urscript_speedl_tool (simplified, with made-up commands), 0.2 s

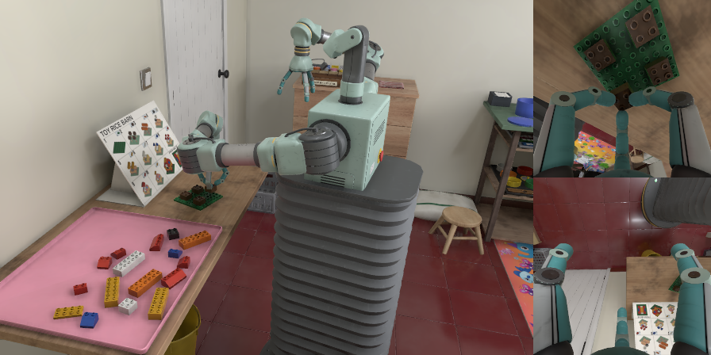R 143 445 1750, 0 100 0, -70 0 -71, 142, tips 0 -82 147, 71 41 147, -71 41 147. L -182 726 1466, 0 100 0, -84 0 55, 22, tips 0 19 133, 17 -9 132, -17 -9 132. Base. Camera 777, 1 42 91, 100 -3 0

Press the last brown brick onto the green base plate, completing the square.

right: speedl(in_tool([0.000, 0.000, 0.000, 0.00, 0.00, 0.00]), a=5)
right: rq_move(0)
right: set_thumb([0.000, 0.000, 0.000])
right: set_index([0.000, 0.000, 0.000])
right: set_middle([0.000, 0.000, 0.000])
left: speedl(in_tool([0.004, -0.002, 0.050, 0.00, 0.00, 0.00]), a=5)
left: rq_move(241)
left: set_thumb([0.000, 0.000, 0.000])
left: set_index([0.000, 0.000, 0.000])
left: set_middle([0.000, 0.000, 0.000])
set_base([0.000, 0.000, 0.00])
